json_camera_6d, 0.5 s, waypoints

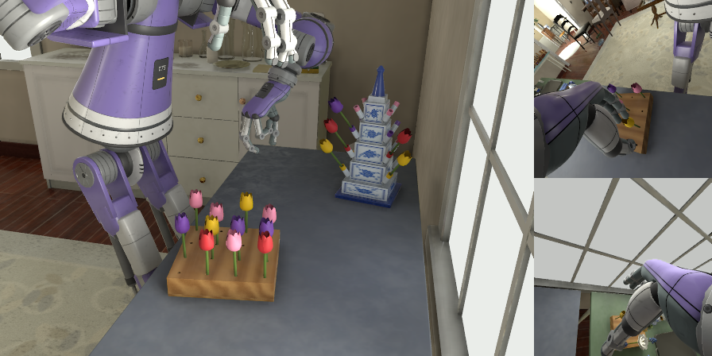R -21 -152 582, -1 92 40, 73 28 -63, 96, tips 15 -12 123, 21 106 124, 4 106 125, -13 107 122. L -9 -78 1134, 12 90 42, 81 -33 48, 36, tips 15 -22 124, 24 -72 125, 7 -73 125, -10 -40 66. Base. Camera 622, 1 -92 -40
{"right": {"position": [-0.021, -0.152, 0.582], "rotation": [0.683, -0.286, 0.672, 0.730, 0.276, -0.625], "gripper": 0.096, "thumb": [0.015, -0.012, 0.123], "index": [0.021, 0.106, 0.124], "middle": [0.004, 0.106, 0.125], "ring": [-0.013, 0.107, 0.122]}, "left": {"position": [-0.009, -0.078, 1.134], "rotation": [-0.573, -0.281, 0.770, 0.811, -0.328, 0.484], "gripper": 0.036, "thumb": [0.015, -0.022, 0.124], "index": [0.024, -0.072, 0.125], "middle": [0.007, -0.073, 0.125], "ring": [-0.010, -0.040, 0.066]}, "base": [0.000, 0.000, 0.000]}

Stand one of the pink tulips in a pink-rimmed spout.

{"right": {"position": [-0.021, -0.151, 0.582], "rotation": [0.683, -0.287, 0.672, 0.730, 0.276, -0.625], "gripper": 0.096, "thumb": [0.015, -0.012, 0.123], "index": [0.021, 0.106, 0.124], "middle": [0.004, 0.106, 0.125], "ring": [-0.013, 0.107, 0.122]}, "left": {"position": [-0.104, 0.031, 1.058], "rotation": [-0.527, -0.350, 0.775, 0.847, -0.140, 0.513], "gripper": 0.035, "thumb": [0.015, -0.022, 0.124], "index": [0.024, -0.072, 0.125], "middle": [0.007, -0.073, 0.125], "ring": [-0.010, -0.040, 0.066]}, "base": [0.000, 0.000, 0.000]}
